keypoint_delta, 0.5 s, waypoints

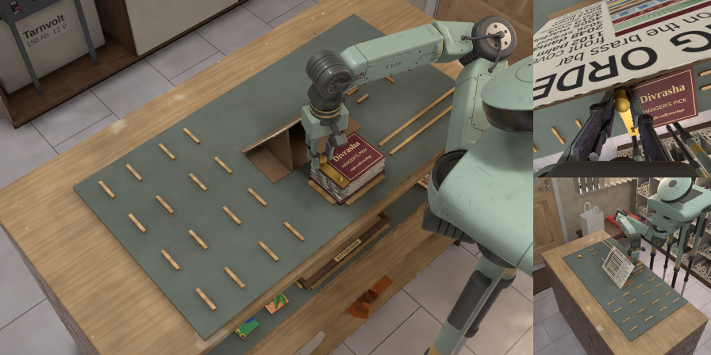R 112 1094 886, 0 100 0, 93 0 36, 25. Base. Camera 1198, -1 80 60, 100 1 0

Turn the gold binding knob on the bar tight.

R500500501517500537482500462 B500500500
